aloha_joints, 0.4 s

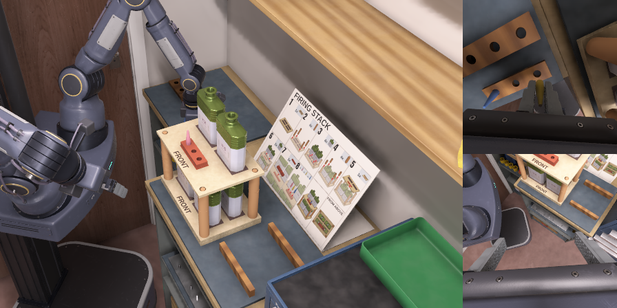R joints -9 -3 -33 81 13 100 -102, 349 -339 440, 10 54 -84, 98 -18 0, 110. L joints -6 31 -22 117 -17 29 10, 396 282 81, 1 0 -100, 15 -99 0, 13. Torso joints 567. Base. Camera 789 -1114 1300, -14 73 -67, 98 20 1
[-0.098, 0.549, -0.385, 2.038, -0.299, 0.513, 0.179, 0.12, -0.160, -0.045, -0.581, 1.416, 0.220, 1.751, -1.786, 1.00, 0.567, 0.000, 0.000, 0.000]

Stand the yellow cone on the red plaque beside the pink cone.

[-0.298, 0.288, -0.380, 2.048, -0.339, 0.821, 0.259, 0.10, -0.160, -0.044, -0.581, 1.415, 0.221, 1.751, -1.786, 1.00, 0.567, 0.000, 0.000, 0.000]
